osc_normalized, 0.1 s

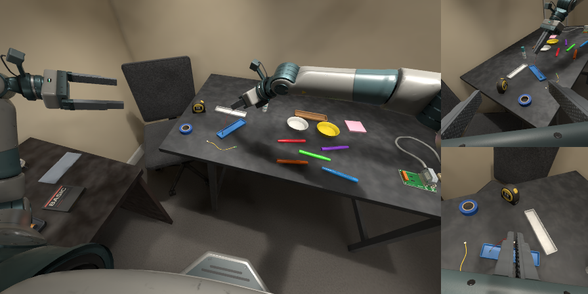R 719 59 147, 43 56 -71, 80 -60 0, 5. L 554 447 264, 61 -70 -37, -78 -63 -9, 128. Camera 131 16 560, 64 12 -76, 18 -98 0

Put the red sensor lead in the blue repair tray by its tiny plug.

[0.038, -0.044, -0.062, 0.000, 0.000, 0.000, 0.92, 0.000, 0.000, 0.000, 0.000, 0.000, 0.000, -1.00]
